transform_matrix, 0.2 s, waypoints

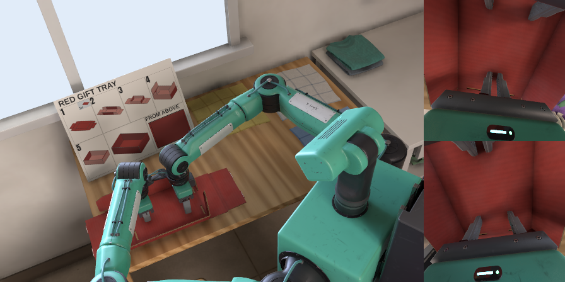R 570 49 775, 0 0 -100, 86 -50 0, 60. L 636 159 777, -1 0 -100, -88 47 0, 12. Base. Camera -170 663 2040, 47 -50 -72, -79 -61 -9
right matrix: 0.505 0.863 -0.001 0.570 0.863 -0.505 0.001 0.049 0.000 -0.002 -1.000 0.775; gripper: 0.060
left matrix: -0.473 -0.881 -0.005 0.636 -0.881 0.473 -0.004 0.159 0.006 0.003 -1.000 0.777; gripper: 0.012
base: 0.000 0.000 0.000

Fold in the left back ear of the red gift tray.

right matrix: 0.506 0.863 -0.007 0.570 0.863 -0.506 0.001 0.049 -0.003 -0.006 -1.000 0.766
left matrix: -0.477 -0.879 -0.003 0.639 -0.879 0.477 -0.002 0.161 0.003 0.002 -1.000 0.805
base: 0.000 0.000 0.001
